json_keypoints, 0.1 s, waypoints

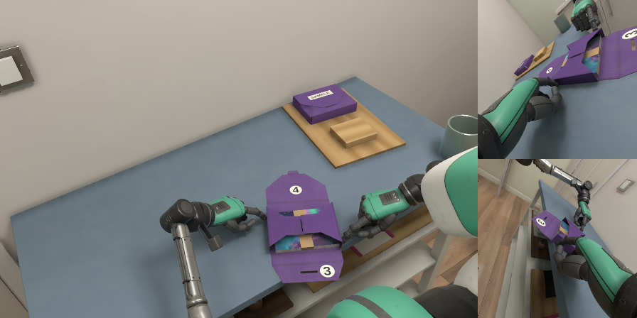R 402 -79 -1, 8 24 -97, 34 91 25, 0, tips 33 78 95, 29 109 121, 5 40 64, -10 38 58, -22 37 54. L 563 180 0, 5 -25 -97, -22 94 -26, 0, tips 33 -78 94, 28 -110 121, 5 -40 64, -10 -38 59, -22 -37 55. Base. Camera -66 415 822, 70 -28 -66, -43 -90 -8
{"right": {"points": [391.8, -107.7, 115.1, 398.6, -88.0, -3.5, 405.3, -69.8, 1.6], "thumb": [33.2, 78.3, 94.6], "index": [29.0, 109.3, 121.4], "middle": [5.5, 40.2, 64.2], "ring": [-9.8, 38.0, 58.3], "little": [-22.2, 37.2, 54.4]}, "left": {"points": [556.4, 210.4, 115.5, 560.5, 189.3, -3.0, 565.0, 170.6, 2.2], "thumb": [33.0, -77.9, 94.4], "index": [28.4, -109.8, 121.3], "middle": [5.2, -40.3, 64.2], "ring": [-9.7, -37.6, 58.6], "little": [-21.6, -37.1, 54.8]}, "base": [0.0, 0.0, 0.000]}

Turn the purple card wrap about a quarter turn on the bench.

{"right": {"points": [370.5, -69.7, 115.0, 377.2, -49.8, -3.6, 383.9, -31.7, 1.5], "thumb": [33.5, 78.0, 95.0], "index": [28.9, 108.3, 121.7], "middle": [5.6, 39.5, 64.3], "ring": [-9.8, 38.1, 58.2], "little": [-22.6, 37.0, 55.1]}, "left": {"points": [586.3, 172.0, 115.6, 588.9, 150.6, -2.9, 591.7, 131.5, 2.3], "thumb": [32.9, -78.7, 94.3], "index": [28.5, -110.1, 121.2], "middle": [5.2, -39.6, 64.6], "ring": [-9.7, -37.7, 59.3], "little": [-21.9, -36.7, 55.3]}, "base": [-0.1, 0.2, 0.000]}
